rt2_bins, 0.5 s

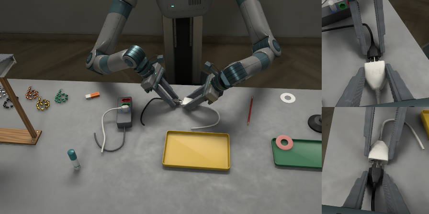R 607 -109 17, 20 55 -81, 94 -35 0, 34. L 631 -48 21, -23 -63 -74, -94 34 0, 45. Camera 1571 -157 979, -70 -1 -72, 6 100 -6

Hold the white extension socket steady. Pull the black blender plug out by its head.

0 125 119 129 128 128 128 255 128 128 128 128 128 128 185
